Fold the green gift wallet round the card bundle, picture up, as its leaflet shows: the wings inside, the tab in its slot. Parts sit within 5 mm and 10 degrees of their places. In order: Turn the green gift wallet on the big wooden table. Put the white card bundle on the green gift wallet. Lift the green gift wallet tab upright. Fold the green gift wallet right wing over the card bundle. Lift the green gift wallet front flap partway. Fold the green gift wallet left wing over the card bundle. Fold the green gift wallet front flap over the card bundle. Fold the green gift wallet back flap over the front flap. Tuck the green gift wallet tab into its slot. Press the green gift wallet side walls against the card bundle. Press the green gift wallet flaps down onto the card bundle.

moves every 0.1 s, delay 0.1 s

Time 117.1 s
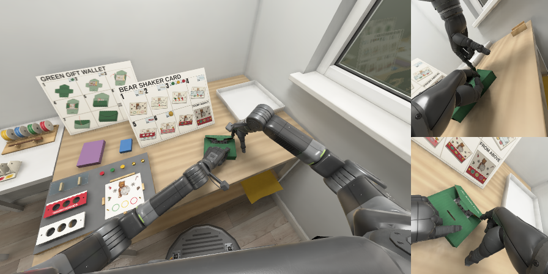C552 R539642355505598483473518595070t515488623i517601625m506544574r490540566l479539559e600600289 L518657340523590536452543423000t533422594i528391621m505460564r490463558l478463554e432628258 E493550

R500511494509500503500i498504499
R499507496506500502500i499503499 Li499503502
R499503499
hold
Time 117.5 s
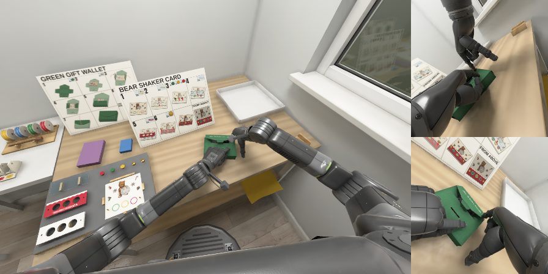C552 R539646353502600494472507596073t515488623i514607623m506544574r490540566l479539559e604603282 L518657340523591536452542423000t533422594i528389621m505460564r490463558l478463554e432628259 E493550

hold
hold
Ri501499501 Li500505501
Ri501498501
hold
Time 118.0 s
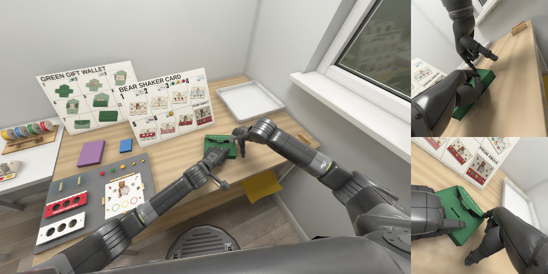C552 R539646353502600494473507596073t515488623i514607623m506544574r490540566l479539559e604603282 L518657340523591536452542423000t533422594i528389621m505460564r490463558l478463554e432628259 E493550

Ri501498501
R499500501i501498501 Li499506502
hold
hold
